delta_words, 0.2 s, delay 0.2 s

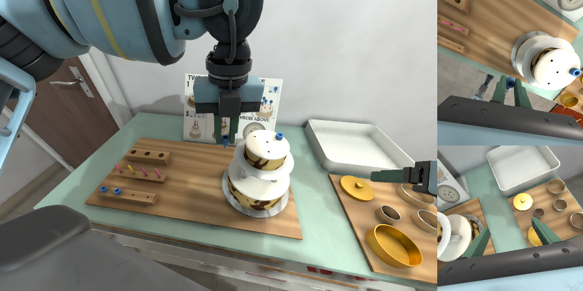R 368 247 155, 20 80 57, 94 1 -35, 88. L 15 205 247, 0 100 0, 100 0 6, 18. Base. Head 20 43. Camera 473, 0 68 73, 100 0 0

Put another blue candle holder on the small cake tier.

R right 0 tipaway 0 L right 87 away 3 tipaway 0 close 6 B500500500 E500500
